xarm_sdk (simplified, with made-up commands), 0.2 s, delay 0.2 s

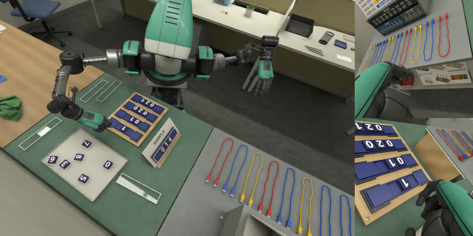R 508 -319 77, -5 -1 -100, 0 100 -1, 25, tips 16 19 106, 16 75 107, 7 43 74, -10 40 66, -22 39 60. L 301 459 215, 0 0 -100, -100 0 0, 96, tips 15 12 123, 21 -106 124, 4 -106 125, -13 -107 122, -28 -104 102. Base. Camera 973 -14 821, -59 8 -81, 1 100 9
right.set_servo_cartesian([507.6, -319.4, 76.9, -179.2, -2.7, 179.7])
right.set_gripper_position(220)
right.move_thumb(16.1, 19.1, 106.3)
right.move_index(16.5, 74.8, 107.4)
right.move_middle(6.6, 43.1, 74.0)
right.move_ring(-9.8, 40.2, 65.8)
right.move_little(-21.7, 38.7, 59.7)
left.set_servo_cartesian([300.7, 458.7, 215.4, -179.8, -0.2, -90.1])
left.set_gripper_position(850)
left.move_thumb(15.1, 12.0, 123.1)
left.move_index(21.1, -105.7, 124.2)
left.move_middle(4.0, -106.3, 125.3)
left.move_ring(-12.5, -106.9, 121.6)
left.move_little(-28.1, -104.4, 102.2)
base.move(0.0, 0.0, 0.0)

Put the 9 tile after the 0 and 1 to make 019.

right.set_servo_cartesian([564.2, -394.7, 73.6, -178.6, -1.4, 144.2])
right.set_gripper_position(222)
right.move_thumb(16.1, 19.2, 106.2)
right.move_index(16.6, 74.7, 108.1)
right.move_ring(-9.8, 40.3, 65.4)
right.move_little(-21.5, 38.6, 59.6)
base.move(0.1, 0.0, 0.0)
